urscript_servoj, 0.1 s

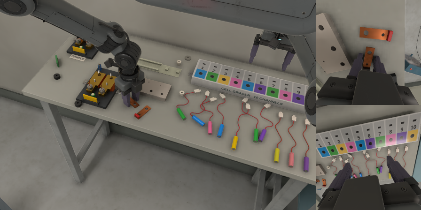R joints -9 2 -14 102 -4 -93 19, 367 -154 185, 0 0 -100, 0 -100 0, 94. L joints -3 43 -56 87 -28 -45 -31, 193 265 13, 0 0 -100, -90 44 0, 31. Torso joints 750. Base. Camera -435 -39 819, 61 20 -77, 33 -94 2
servoj([-0.1545, 0.0358, -0.2525, 1.7883, -0.0701, -1.6299, 0.3248]) # right
rq_move(0) # right
servoj([-0.0611, 0.7513, -0.9693, 1.5260, -0.4938, -0.7797, -0.5496]) # left
rq_move(171) # left
set_torso([0.750])
set_base([0.000, 0.000, 0.0000])

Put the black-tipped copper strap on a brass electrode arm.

rq_move(211) # left
